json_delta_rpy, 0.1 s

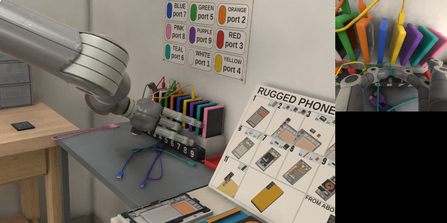R 727 -194 67, 79 -42 -46, -40 -91 15, 7, tips 0 -17 159, 30 100 174, 0 13 161, -30 95 176. Base. Camera -263 -810 473, 80 53 -29, 56 -83 4

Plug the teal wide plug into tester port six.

{"arm": {"position": {"x": 0.0, "y": 0.0, "z": -1.0}, "grip": 0.00}}
